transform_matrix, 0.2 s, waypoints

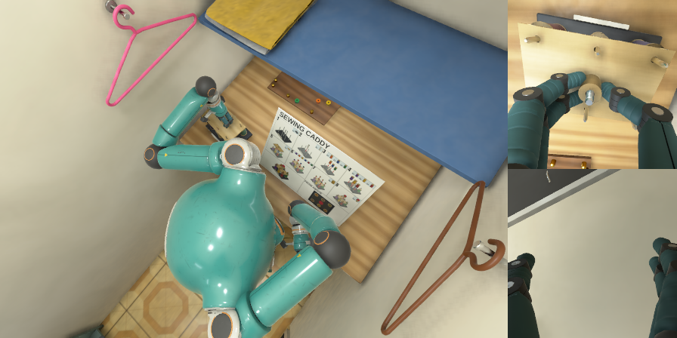R 266 -113 109, 17 -99 -1, 35 7 -93, 126, tips 0 -75 146, 12 74 147, -12 74 147. L -106 472 98, 3 -3 -100, -81 58 -5, 14, tips 0 16 145, 12 -15 146, -12 -14 146. Base. Camera 203 -22 1073, -15 28 -95, 99 10 -13
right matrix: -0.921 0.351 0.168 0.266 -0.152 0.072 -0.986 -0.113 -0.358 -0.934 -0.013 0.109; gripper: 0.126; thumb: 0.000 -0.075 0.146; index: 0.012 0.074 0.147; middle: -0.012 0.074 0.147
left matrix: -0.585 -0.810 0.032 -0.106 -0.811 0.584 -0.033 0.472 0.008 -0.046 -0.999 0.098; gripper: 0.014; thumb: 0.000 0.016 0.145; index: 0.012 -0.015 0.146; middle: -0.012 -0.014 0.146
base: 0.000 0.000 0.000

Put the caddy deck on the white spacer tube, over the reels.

left matrix: -0.585 -0.810 0.032 -0.106 -0.811 0.584 -0.034 0.472 0.008 -0.046 -0.999 0.100; gripper: 0.017; thumb: 0.000 0.018 0.145; index: 0.012 -0.017 0.146; middle: -0.012 -0.016 0.146
